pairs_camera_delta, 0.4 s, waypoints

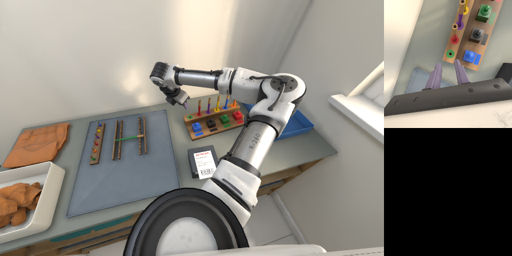R -42 -113 705, 28 31 91, 76 51 -40, 30. Base. Camera 1464, 0 -63 -78

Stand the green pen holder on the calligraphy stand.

position x=-106 y=+48 z=-5 rotation rx=-19.1 ry=-7.8 rz=+24.6 | base forward=+0 left=+0 turn_left=+0.0
